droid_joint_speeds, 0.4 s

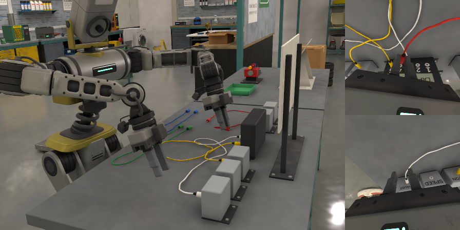R joints 108 48 -115 94 89 -61 36, 546 -244 96, 34 6 -94, -19 98 0, 30. L joints 90 48 -93 105 74 -73 48, 507 189 80, 33 -6 -94, 19 98 0, 12. Torso joints 390. Base. Camera 1069 -899 491, -57 77 -29, 81 58 -4

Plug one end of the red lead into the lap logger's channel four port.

[0.00, 0.00, 0.00, 0.00, 0.00, 0.00, 0.00, 0.72, -0.06, -0.41, 0.00, -0.32, -0.18, -0.18, 0.78, 1.00, 0.000, 0.000, 0.000, 0.000]
